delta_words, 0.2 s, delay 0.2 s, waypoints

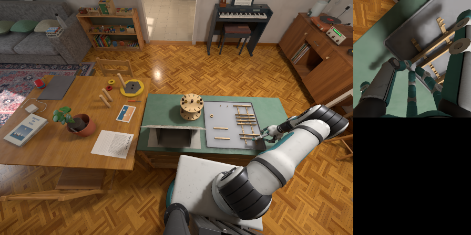R 674 937 385, -15 99 4, 5 -3 100, 14, tips 0 -15 147, 112 -37 129, 9 12 147, -9 12 146, -111 -36 131. Base. Camera 995, 0 86 51, 100 0 0

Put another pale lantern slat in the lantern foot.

R left 14 down 28 away 2 open 1t500499500i500501500m501500500r500500500l498499498 B500500500
